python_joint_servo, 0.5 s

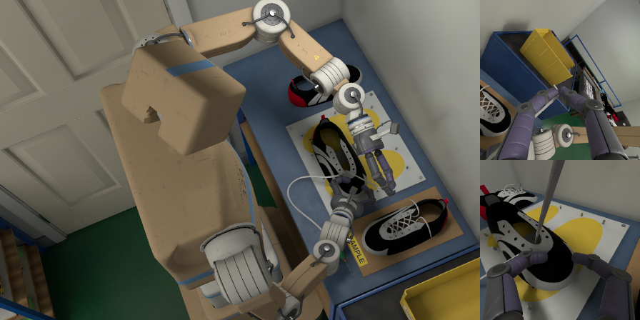R joints 3 8 -28 78 -20 -12 101, 424 -30 43, 62 64 -46, 66 -74 -13, 34, tips 0 -26 130, 0 25 130. L joints 86 6 -109 77 1 17 -132, 417 -177 338, 0 -95 -30, -59 -24 77, 0, tips 0 5 147, 0 -9 148. Torso joints 620. Base. Camera 51 -580 1660, 5 43 -90, 92 -37 -12
right.servo_j([0.050, 0.132, -0.488, 1.353, -0.345, -0.204, 1.770])
right.gripper.move(0.034)
right.move_thumb(0.000, -0.026, 0.130)
right.move_index(0.000, 0.025, 0.130)
left.servo_j([1.495, 0.097, -1.901, 1.351, 0.023, 0.290, -2.304])
left.gripper.move(0.000)
left.move_thumb(0.000, 0.005, 0.147)
left.move_index(0.000, -0.009, 0.148)
torso.move(0.620)
base.move(0.000, 0.000, 0.000)

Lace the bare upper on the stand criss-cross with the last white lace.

right.servo_j([0.050, 0.130, -0.489, 1.349, -0.341, -0.202, 1.765])
right.gripper.move(0.035)
right.move_thumb(0.000, -0.026, 0.131)
left.servo_j([1.496, 0.097, -1.900, 1.353, 0.023, 0.289, -2.304])
left.move_thumb(0.000, -0.009, 0.141)
left.move_index(0.000, 0.010, 0.139)
